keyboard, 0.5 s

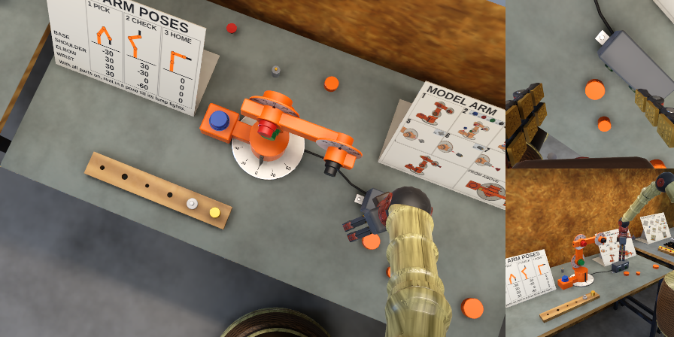R 287 1256 86, -1 100 -2, 93 1 38, 112. Base. Camera 1417, 0 99 17, 100 0 0

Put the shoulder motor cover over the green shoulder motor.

> d23 f74 s33 i1 e10 l1
